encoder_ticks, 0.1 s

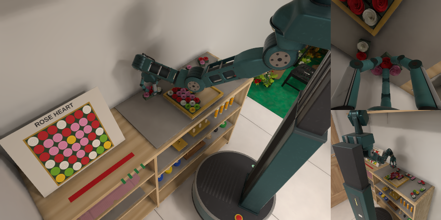R joints -7 46 56 -41 -109 -85, 600 -7 851, 1 0 -100, 16 99 0, 25, tips 0 -19 152, 19 11 152, -18 11 152. Torso joints 641. Base. Camera 129 765 1731, 29 -58 -76, -89 -45 0
1972,2569,2687,1583,811,1079,25,0,-19,152,19,11,152,-18,11,152,641,0,0,2048

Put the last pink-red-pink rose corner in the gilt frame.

1978,2506,2864,1555,769,1014,10,0,-3,145,-2,-1,141,1,-1,141,641,0,0,2048
